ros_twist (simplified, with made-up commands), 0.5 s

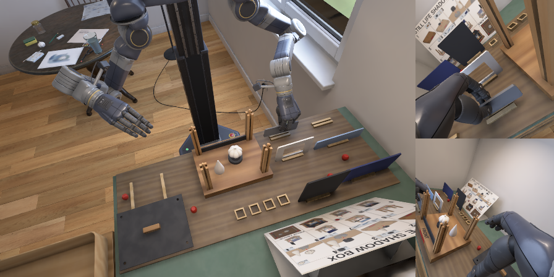R 410 -274 1157, 13 39 -91, 78 53 34, 96, tips 15 -12 123, 21 106 124, 4 106 125, -13 107 122, -28 104 102. L 433 246 932, 1 0 -100, -100 4 -1, 0, tips 15 -40 124, 24 -55 125, 7 -55 125, -10 -42 56, -22 -42 51. Base. Camera 953 -127 1708, -59 7 -80, 27 95 -12

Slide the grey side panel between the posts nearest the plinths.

right_twist: {linear: {x: 0.000, y: 0.000, z: 0.000}, angular: {x: 0.00, y: 0.00, z: 0.00}}
right_gripper: {position: 0.096}
right_thumb: {thumb_x: 0.000, thumb_y: 0.000, thumb_z: 0.000}
right_index: {index_x: 0.000, index_y: 0.000, index_z: 0.000}
right_middle: {middle_x: 0.000, middle_y: 0.000, middle_z: 0.000}
right_ring: {ring_x: 0.000, ring_y: 0.000, ring_z: 0.000}
right_little: {little_x: 0.000, little_y: 0.000, little_z: 0.000}
left_twist: {linear: {x: 0.003, y: -0.007, z: 0.136}, angular: {x: 0.01, y: 0.00, z: -0.65}}
left_gripper: {position: 0.000}
left_thumb: {thumb_x: 0.000, thumb_y: 0.000, thumb_z: 0.000}
left_index: {index_x: 0.000, index_y: 0.000, index_z: 0.000}
left_middle: {middle_x: 0.000, middle_y: 0.000, middle_z: 0.000}
left_ring: {ring_x: 0.000, ring_y: -0.005, ring_z: -0.002}
left_little: {little_x: 0.000, little_y: 0.000, little_z: 0.000}
cmd_vel: {linear: {x: 0.000, y: 0.000}, angular: {z: 0.000}}
